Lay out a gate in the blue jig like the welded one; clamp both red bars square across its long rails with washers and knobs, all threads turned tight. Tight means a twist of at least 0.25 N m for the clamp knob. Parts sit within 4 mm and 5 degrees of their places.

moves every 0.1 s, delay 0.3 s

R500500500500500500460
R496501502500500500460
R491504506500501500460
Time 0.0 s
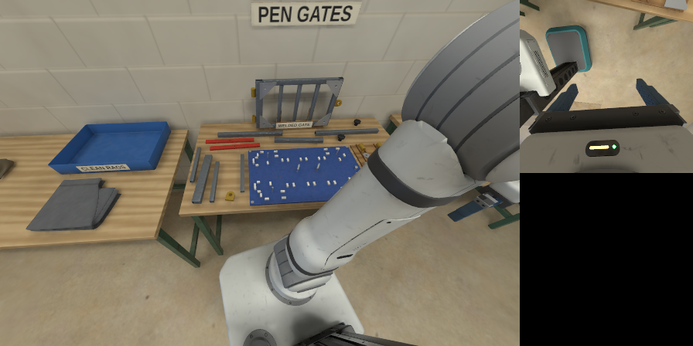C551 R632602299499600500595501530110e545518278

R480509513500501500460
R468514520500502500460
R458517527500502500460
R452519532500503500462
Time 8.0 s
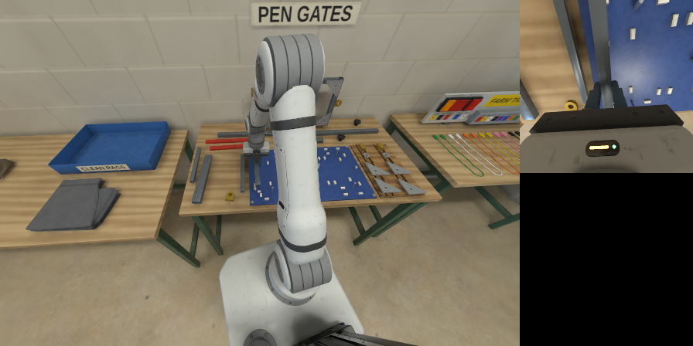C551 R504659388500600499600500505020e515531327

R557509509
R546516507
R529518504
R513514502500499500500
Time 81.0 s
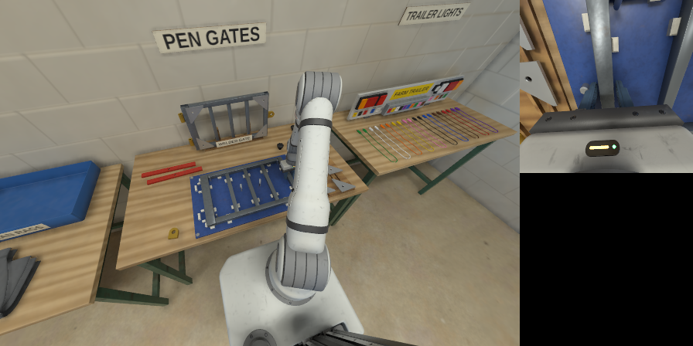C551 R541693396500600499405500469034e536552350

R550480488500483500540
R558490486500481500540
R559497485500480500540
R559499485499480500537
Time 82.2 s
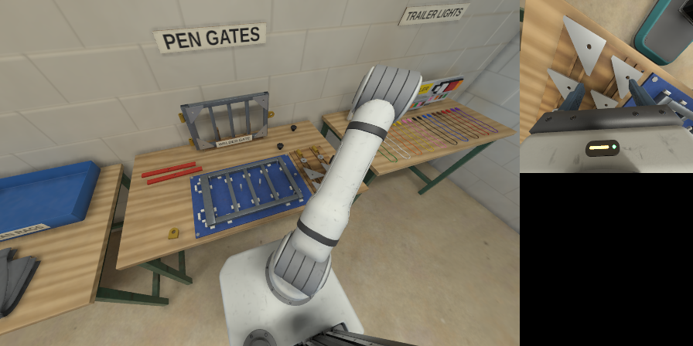C551 R599678382499600500446499416082e568547333

R506509499500498500500
R501504500
R500501500
hold
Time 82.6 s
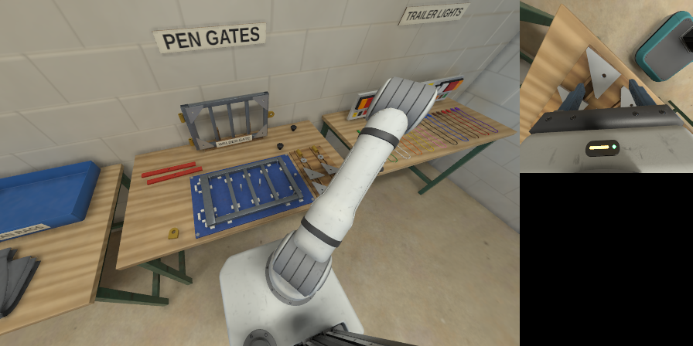C551 R610683379499600500457499410082e574552334

hold
hold
hold
hold
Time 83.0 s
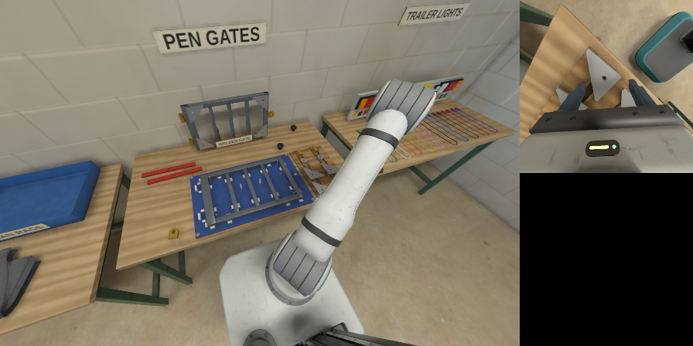C551 R610684379499600500458499409082e574552334

R501504500
R501510500
R501519500
R500524499
R500520499
R500512500
hold
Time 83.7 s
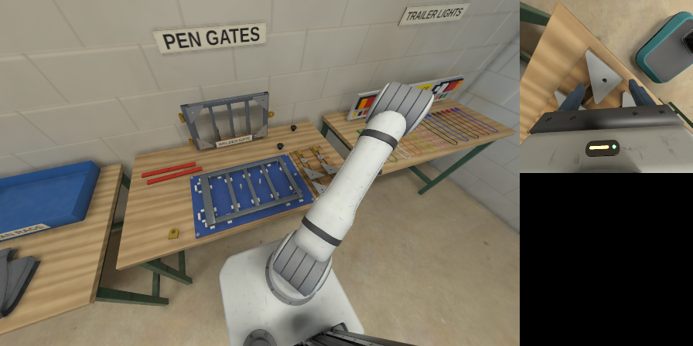C551 R611689379499600500458499409082e577556337

R499502500
hold
R500500500500500500460
R500500500500500500460
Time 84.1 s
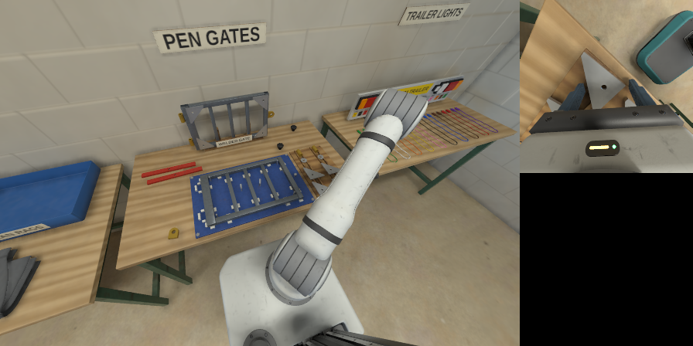C551 R611694379499600500458499409082e578559338

R500500500500500500460
R500500500500500500460
R500500499500500500490
R500500499500500500490
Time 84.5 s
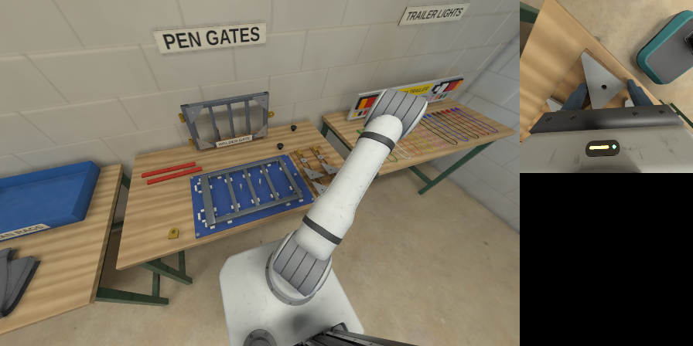C551 R611694379499600500458499409069e578559338

R500500500500500500490
R500500500
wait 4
R500493500
R498484500500499500500
R491470498500494500500
R480461496500486500500
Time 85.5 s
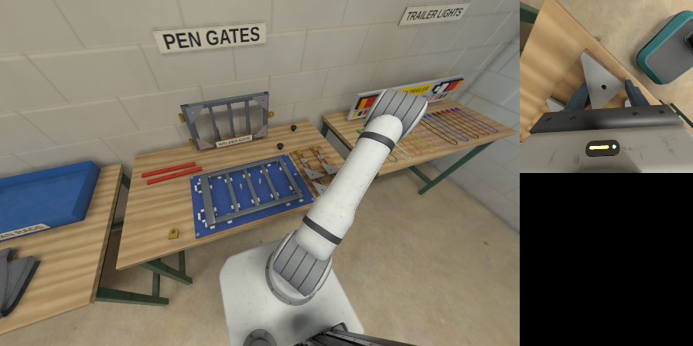C551 R610694379499600500458499409069e577558337

R463464494500475500500
R448476491500465500500
R439488489500460500500
R437495488500458500500
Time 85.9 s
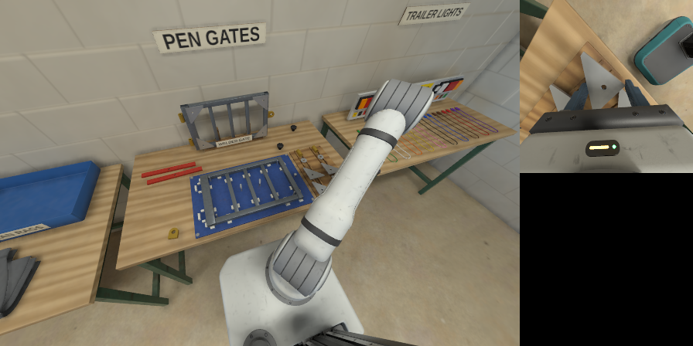C551 R605682378499600500470500404069e569547332

R437499488500457500500
R437500489499457500500
R436501489499458501500
R438503489500459501500
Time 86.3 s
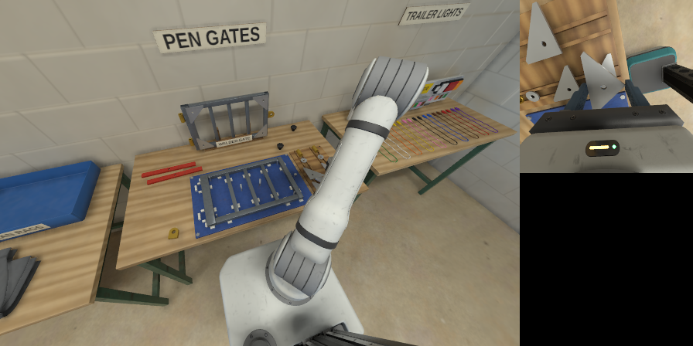C551 R580677373500600500527500404069e555538330

R447507490500464501500
R458512492500471501500
R474514496500483501500
R489512498500492500500
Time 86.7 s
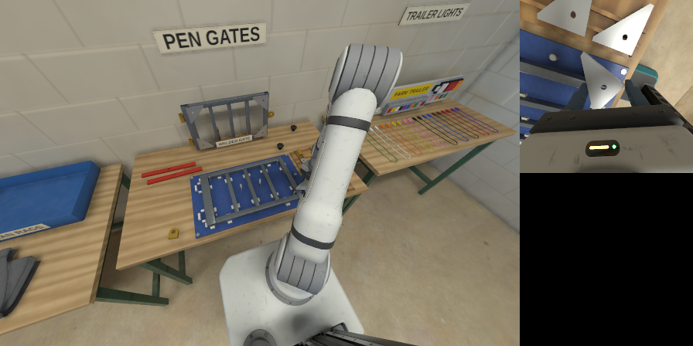C551 R555678369500600499577499436069e542535331

R497506499
hold
R500500500
hold
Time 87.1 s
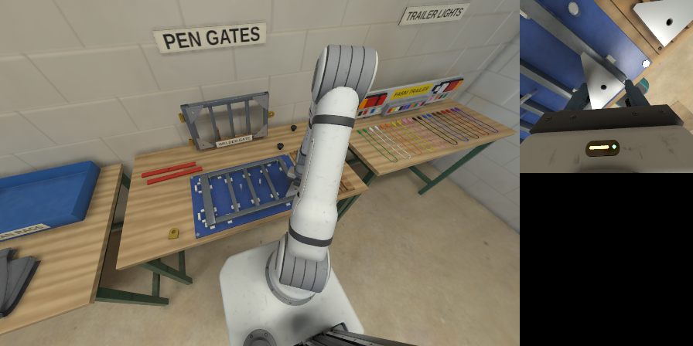C551 R546683367500600499589499454069e539537335

hold
hold
hold
R500502500
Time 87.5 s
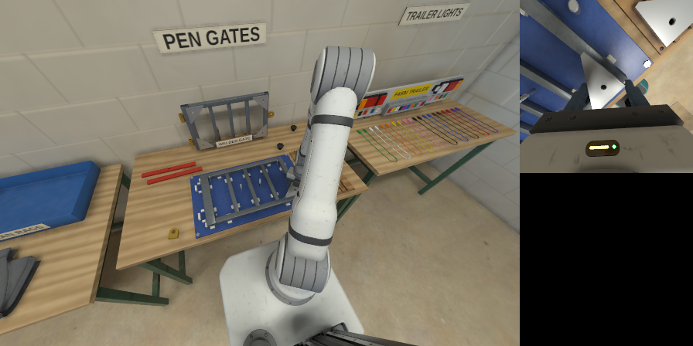C551 R546684367500600499589499454069e539538335

R501505500
R501506500
R500506500
R500506500
R500506500
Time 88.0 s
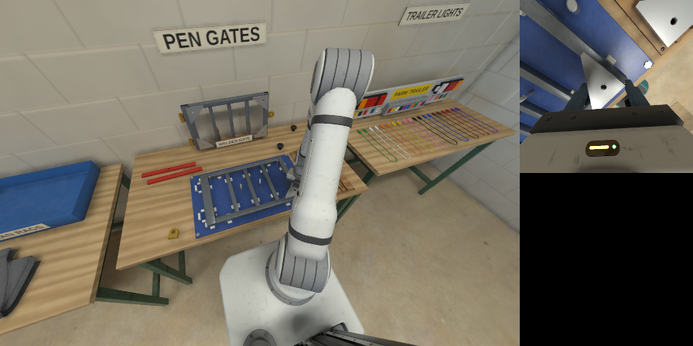C551 R546686367500600499589499454069e539539337

R500506500
R500506500
R500504500
R500502500
